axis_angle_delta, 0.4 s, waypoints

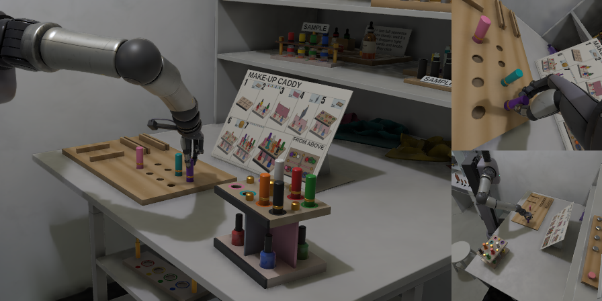R 427 -347 830, 0 1 -100, 96 28 0, 13, tips 13 25 104, 20 51 106, 5 51 105, -8 34 54. Base. Camera -838 -1145 1327, 84 46 -30, 48 -88 2

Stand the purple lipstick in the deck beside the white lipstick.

position: -0.1 -0.2 1.9; gripper: 0.0; thumb: 0.1 1.0 -0.3; index: -0.1 -0.5 -0.2; middle: 0.0 -0.5 -0.3; ring: 0.0 0.0 -0.3
base: 0.0 0.0 0.0
